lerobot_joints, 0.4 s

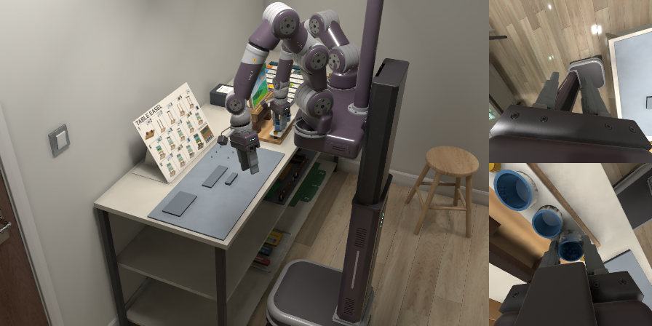R joints 30 51 57 57 0 14 89, 378 -369 868, 1 0 -100, -87 49 -1, 41. L joints 47 9 20 127 -27 33 -142, 192 411 1160, -25 9 -96, 84 -47 -27, 40. Torso joints 906. Base. Camera -356 1689 2112, 34 -76 -56, -91 -41 0
{"right_j1.pos": 29.7, "right_j2.pos": 51.0, "right_j3.pos": 57.4, "right_j4.pos": 57.4, "right_j5.pos": 0.4, "right_j6.pos": 13.8, "right_j7.pos": 89.3, "right_grip.pos": 44, "left_j1.pos": 47.1, "left_j2.pos": 9.3, "left_j3.pos": 19.7, "left_j4.pos": 127.0, "left_j5.pos": -26.9, "left_j6.pos": 33.2, "left_j7.pos": -142.5, "left_grip.pos": 43, "t1.pos": 906.1, "forward.pos": 0.0, "left.pos": 0.0, "turn_left.pos": 0.0}

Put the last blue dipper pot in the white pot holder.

{"right_j1.pos": 29.7, "right_j2.pos": 53.5, "right_j3.pos": 56.8, "right_j4.pos": 55.7, "right_j5.pos": 0.5, "right_j6.pos": 13.5, "right_j7.pos": 89.2, "right_grip.pos": 41, "left_j1.pos": 47.1, "left_j2.pos": 9.3, "left_j3.pos": 19.7, "left_j4.pos": 126.9, "left_j5.pos": -26.9, "left_j6.pos": 33.2, "left_j7.pos": -142.4, "left_grip.pos": 43, "t1.pos": 906.1, "forward.pos": 0.0, "left.pos": -0.1, "turn_left.pos": 0.0}
